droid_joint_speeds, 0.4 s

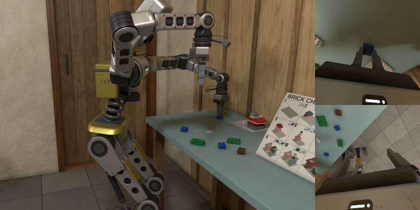R joints -13 129 31 103 -50 93 -151, 370 -321 344, 0 0 -100, 0 -100 0, 110. L joints 92 46 -107 84 -86 75 7, 502 268 63, 0 0 -100, 51 86 -1, 25. Torso joints 348. Base. Camera 344 -1398 497, -12 97 -23, 99 13 1

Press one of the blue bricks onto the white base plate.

[0.00, 0.00, 0.00, 0.00, 0.00, 0.00, 0.00, 0.00, -0.13, -0.67, 0.16, -1.28, 0.17, 0.17, -1.53, 1.00, 0.000, 0.000, 0.000, 0.000]
